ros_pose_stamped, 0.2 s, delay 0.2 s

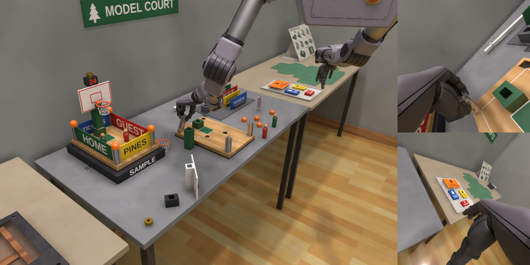R 618 -139 180, 0 0 -100, 100 0 0, 96, tips 15 -12 123, 26 105 124, 5 106 125, -16 106 122, -40 102 103. L 230 547 100, -4 22 -97, -56 -82 -16, 16, tips 14 -31 124, 22 -63 125, 5 -62 124, -12 -43 56, -28 -40 51. Base. Camera -1058 277 753, 86 13 -49, 16 -99 1
right_pose: {position: {x: 0.6181, y: -0.1385, z: 0.1798}, orientation: {x: -0.707, y: -0.707, z: 0.000, w: 0.000}}
right_gripper: {position: 0.0960}
right_thumb: {thumb_x: 0.0150, thumb_y: -0.0120, thumb_z: 0.1231}
right_index: {index_x: 0.0259, index_y: 0.1054, index_z: 0.1244}
right_middle: {middle_x: 0.0050, middle_y: 0.1063, middle_z: 0.1253}
right_ring: {ring_x: -0.0161, ring_y: 0.1062, ring_z: 0.1217}
right_little: {little_x: -0.0397, little_y: 0.1020, little_z: 0.1032}
left_pose: {position: {x: 0.2302, y: 0.5469, z: 0.0999}, orientation: {x: -0.952, y: 0.286, z: 0.051, w: 0.100}}
left_gripper: {position: 0.0164}
left_thumb: {thumb_x: 0.0144, thumb_y: -0.0311, thumb_z: 0.1237}
left_index: {index_x: 0.0219, index_y: -0.0628, index_z: 0.1251}
left_middle: {middle_x: 0.0050, middle_y: -0.0622, middle_z: 0.1244}
left_ring: {ring_x: -0.0118, ring_y: -0.0427, ring_z: 0.0558}
left_little: {little_x: -0.0277, little_y: -0.0400, little_z: 0.0511}
base: {forward: 0.0000, left: 0.0000, turn_left: 0.000}

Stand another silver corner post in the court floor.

right_pose: {position: {x: 0.6182, y: -0.1386, z: 0.1800}, orientation: {x: -0.707, y: -0.707, z: 0.000, w: 0.000}}
left_pose: {position: {x: 0.2253, y: 0.5639, z: 0.0890}, orientation: {x: -0.958, y: 0.287, z: 0.006, w: 0.027}}
left_gripper: {position: 0.0014}
left_thumb: {thumb_x: 0.0160, thumb_y: -0.0485, thumb_z: 0.1177}
left_index: {index_x: 0.0209, index_y: -0.0535, index_z: 0.1223}
left_middle: {middle_x: 0.0050, middle_y: -0.0545, middle_z: 0.1215}
left_ring: {ring_x: -0.0116, ring_y: -0.0423, ring_z: 0.0560}
left_little: {little_x: -0.0274, little_y: -0.0397, little_z: 0.0513}
base: {forward: -0.0001, left: 0.0002, turn_left: 0.000}
